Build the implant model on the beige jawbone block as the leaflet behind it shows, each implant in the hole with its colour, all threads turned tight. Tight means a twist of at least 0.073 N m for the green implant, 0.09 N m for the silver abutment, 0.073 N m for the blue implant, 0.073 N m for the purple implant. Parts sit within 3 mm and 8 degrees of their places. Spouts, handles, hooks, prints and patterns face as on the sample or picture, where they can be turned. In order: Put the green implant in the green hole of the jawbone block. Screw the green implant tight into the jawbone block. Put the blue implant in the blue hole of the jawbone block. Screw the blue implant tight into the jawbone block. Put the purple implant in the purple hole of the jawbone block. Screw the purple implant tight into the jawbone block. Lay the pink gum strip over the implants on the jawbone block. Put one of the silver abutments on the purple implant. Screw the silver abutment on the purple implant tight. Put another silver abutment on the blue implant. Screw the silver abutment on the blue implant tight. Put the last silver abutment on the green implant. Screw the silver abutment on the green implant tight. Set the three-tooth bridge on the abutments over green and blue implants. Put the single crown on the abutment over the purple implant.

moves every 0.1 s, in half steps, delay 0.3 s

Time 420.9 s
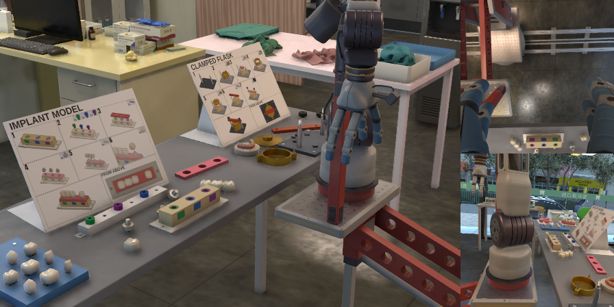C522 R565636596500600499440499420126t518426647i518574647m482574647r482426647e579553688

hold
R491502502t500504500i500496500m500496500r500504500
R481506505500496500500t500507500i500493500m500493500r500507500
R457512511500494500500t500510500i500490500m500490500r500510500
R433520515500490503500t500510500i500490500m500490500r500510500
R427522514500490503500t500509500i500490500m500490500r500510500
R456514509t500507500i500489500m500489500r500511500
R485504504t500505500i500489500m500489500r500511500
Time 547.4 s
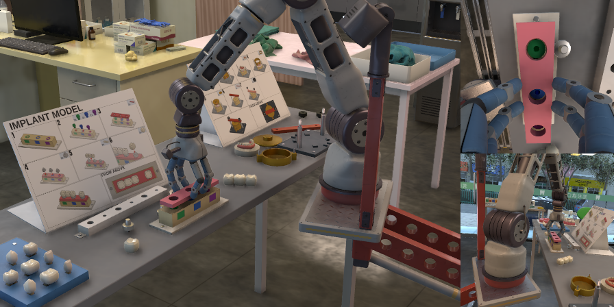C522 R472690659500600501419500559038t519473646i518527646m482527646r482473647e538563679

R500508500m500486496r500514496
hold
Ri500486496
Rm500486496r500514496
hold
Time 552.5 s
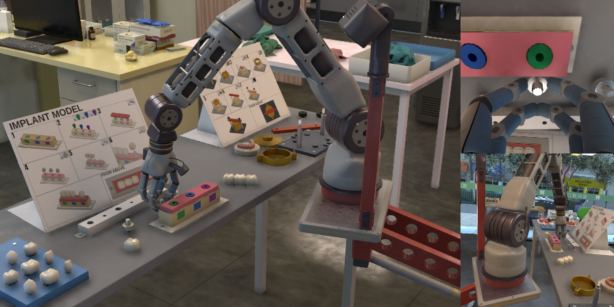C522 R451696656489599508442500418023t519481646i518520647m482505642r482494641e525572673

R528474513499428493500
R539488517498410491500
R543496519498400491500
R547500521498396494500
R552498520498394497500
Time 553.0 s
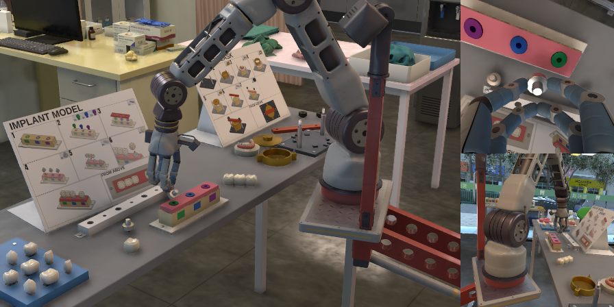C522 R455685658490599503481501402023t519481646i518520647m482505642r482494642e534566678

R555498520496394498500
R556498522494394499500
R556500525492398503500
R554500523492406503500
R543506519495426504500
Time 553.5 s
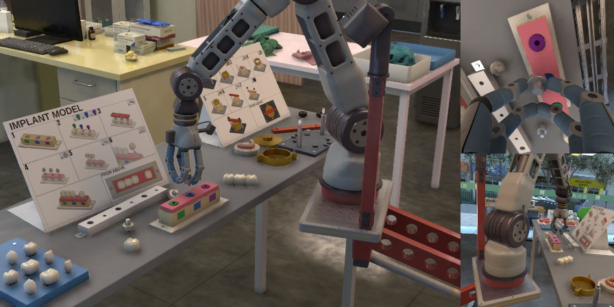C522 R469684663495600494567499426023t519481646i518520647m482505642r482494642e542561683

R530510515495446504500
R516512508497470502500
R505510503500488500500
hold
R500502500
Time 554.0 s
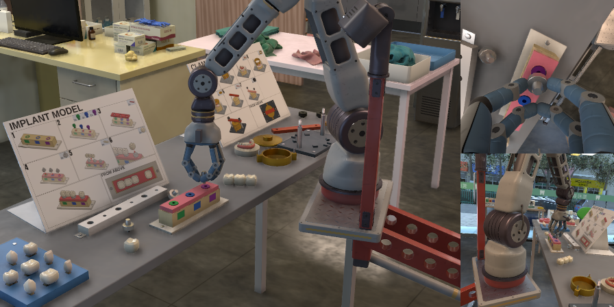C522 R480686668498599486599500484023t519481646i518520647m482505642r482494642e549558688

hold
hold
R498500501
R500502503500502500500
R500504503
R501506502
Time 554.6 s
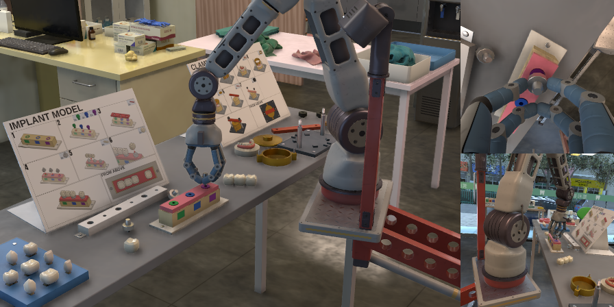C522 R480687668498599486599500487023t519481646i518520647m482505642r482494642e548559688

R500508500
R500510500
R500510500
R500506500500502500500
R498504501500512500500
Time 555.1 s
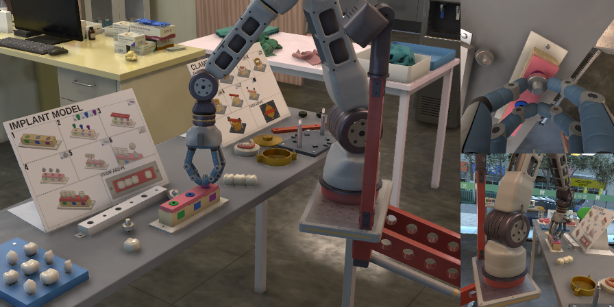C522 R480688668498599486599500486023t519481646i518520647m482505642r482494642e548559688

R496502501500528500500
R492502503500560500500
R491502505500590500500
R491502507501602502500
R492502509501600502500
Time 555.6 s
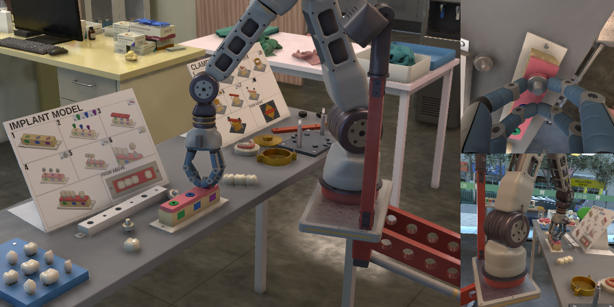C522 R480689668496599487596500472023t519482646i518520647m482505642r482494642e547559687

R493502511500598500500
R494500512500600500500
R496500511500600500500
R499500511500600500500
R500500513500600500500
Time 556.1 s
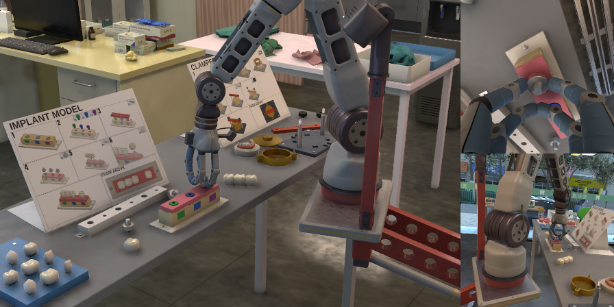C522 R477689671487599494539500408023t519482646i518520647m482505642r482494642e549558687

R503500513501602502500
R504500512501604502500
R506500511500608500500
R509500511500614500500
R511500507502618499500
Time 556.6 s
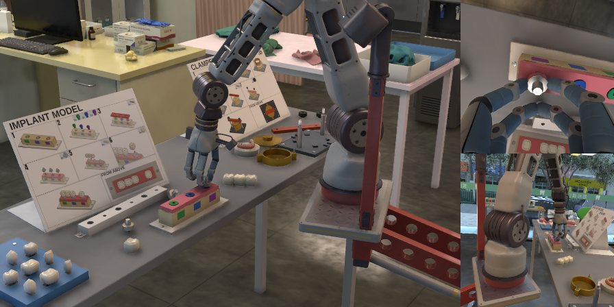C522 R478689674487599506451499413023t519481646i518520647m482505642r482494642e549558686

R512500506500620500500
R512500503500620500500
R514500499500620500500
R512500496500620500500
R512500493500620500500
